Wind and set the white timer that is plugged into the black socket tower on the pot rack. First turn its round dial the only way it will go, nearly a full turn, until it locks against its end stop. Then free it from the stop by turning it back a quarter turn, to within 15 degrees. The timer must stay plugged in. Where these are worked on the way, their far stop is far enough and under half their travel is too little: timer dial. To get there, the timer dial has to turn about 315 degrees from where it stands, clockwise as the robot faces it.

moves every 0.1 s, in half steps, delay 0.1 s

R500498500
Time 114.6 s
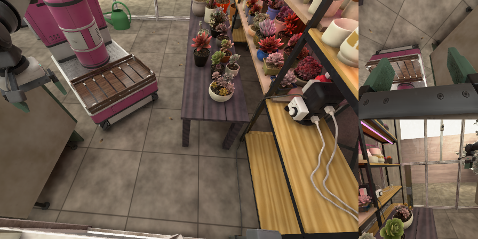C555 R398591330500600500424500435094e389541354

R507500507500498498500
R521500516498494496500
R546504530495488492500
R574510546491482485500
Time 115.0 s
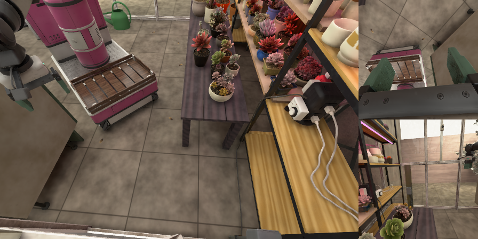C555 R401592332502600499426501433094e390542355

R596514554488480481500
R604516551488478481500
R609518545488478481500
R609520539488478481500
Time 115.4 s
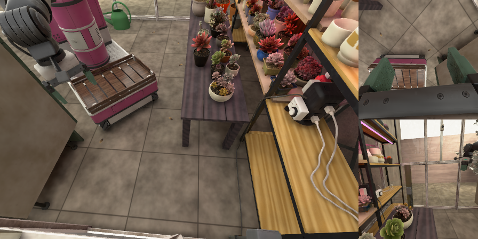C555 R421595343515599492437504423094e401545368

R610520535487480483500
R612522531487480483500
R612522527487480483500
R610522523487480483500
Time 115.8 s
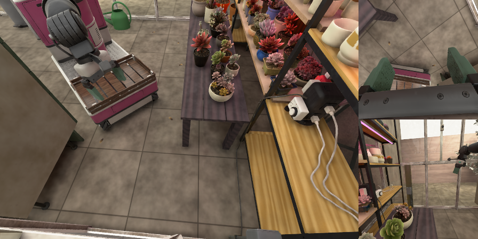C555 R444600350529595487449503414094e415550377

R613522521487482483500
R613524519487482483500
R613524517487482483500
R611524515485482483500
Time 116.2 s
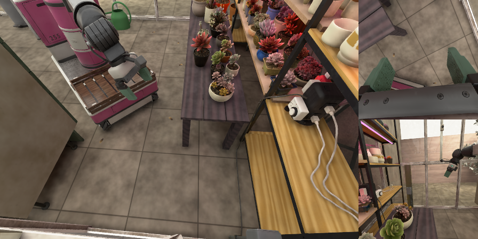C555 R467605355541589483461500408094e430557383

R613524513485482483500
R613524511485482483500
R614526509485482483500
R612526509485482485466
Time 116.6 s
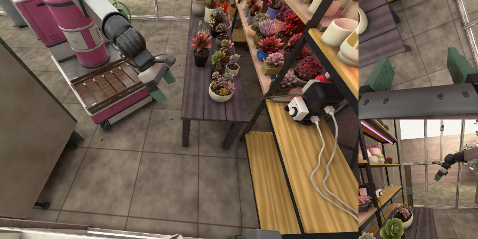C555 R491610358554582480473494404094e446565386

R612524507485482485500
R614524507485482483500
R612526505485484483500
R612526505483484483500
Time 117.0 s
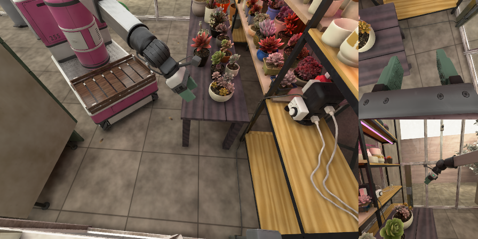C555 R514616360566573479485486402060e463574387

R612526503483484483500
R612528503483484483500
R610528501483484485500
R610526503481484484500
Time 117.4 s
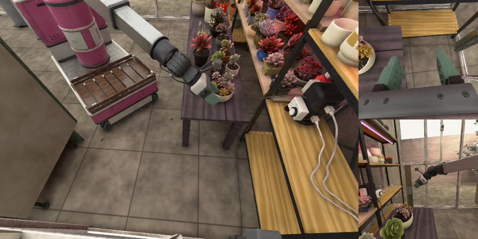C555 R538622360576562479493476403060e480585387

R610526501481484482500
R612528501481482482500
R611526497479482482500
R611526497480484480500
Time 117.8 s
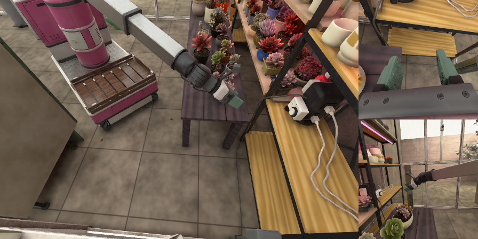C555 R561628361585549482501463407060e498596385

R610528499478484480500
R609530497476484480500
R607528497476482478500
R605528497474482478500
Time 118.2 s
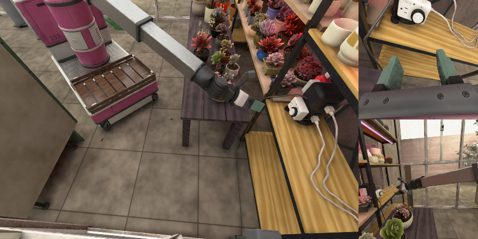C555 R584635360593534485505448415060e517608382

R591526495474484480500
R571520496477488482500
R548512498483490487500
R528506500489494491500
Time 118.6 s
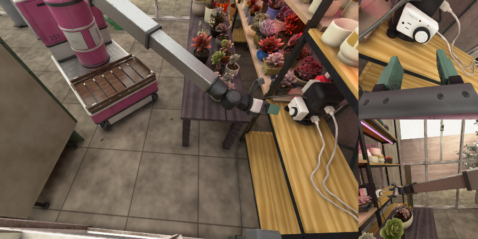C555 R601640360598519491506434425060e533621378

R512502501494496496500
R504500500
hold
hold
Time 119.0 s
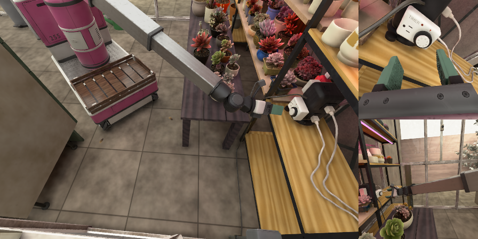C555 R604641360598516492506431428060e536624377

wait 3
R498496498
hold
hold
R502498500500500498500
R512498497500500496500
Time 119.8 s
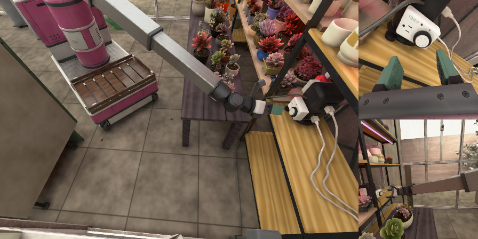C555 R604641360598516492506431428060e536624377

R526498496499500492500
R543498493497500486500
R553500490497500482500
R553500488497500484500
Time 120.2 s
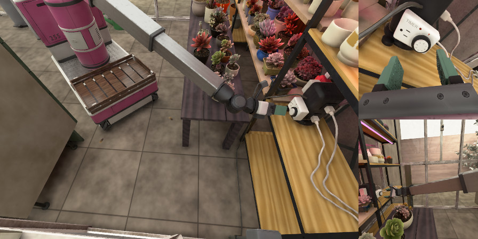C555 R609641359599510492502430429060e541627376

R545500490497500486500
R535498495
R528498496
R520496498
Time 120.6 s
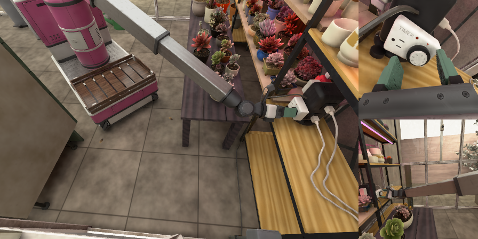C555 R619642357600500492495429430060e550632374

R512498499
hold
R500498500500500500493
hold
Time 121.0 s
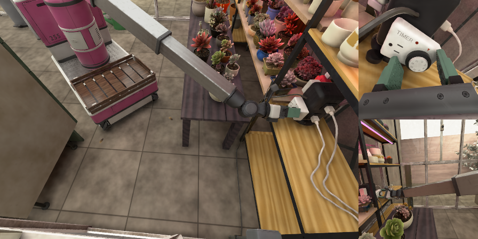C555 R622641357600500492495429430060e553632373

R500496500
R500496500500500498493
hold
R500498500500500500493
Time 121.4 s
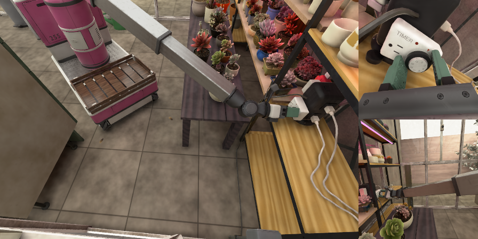C555 R622641357600500492495429430046e553632374

R500498500
R500498500500500500493
hold
hold
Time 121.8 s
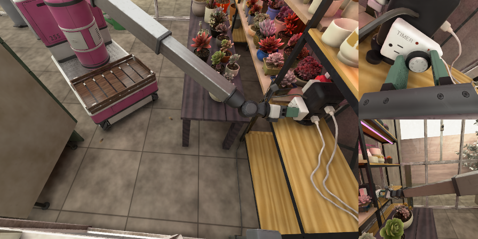C555 R622641357600500492494429430041e553632374

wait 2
R500498500514500499500
R500498500534500497500
R500498500569498496500
R500498500597498494500
R500498500611498491500
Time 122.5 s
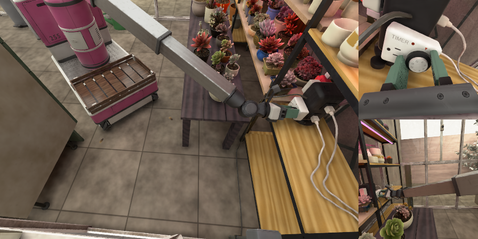C555 R622641357600500492493449414041e553632374

R500498500613498491500
R500498500613498491500
R500498500613498491500
R500498500613498489500
